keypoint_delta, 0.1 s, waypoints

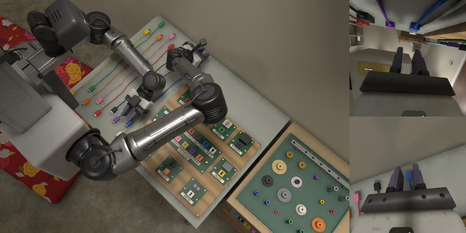R 136 1120 704, 70 52 49, 58 -1 -82, 25. L -173 1116 414, -61 47 -64, 72 0 -69, 25. Base. Camera 1185, 1 94 35, 100 -1 0

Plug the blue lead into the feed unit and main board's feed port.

R507513492484492519492493526 L502513498497493496497493496
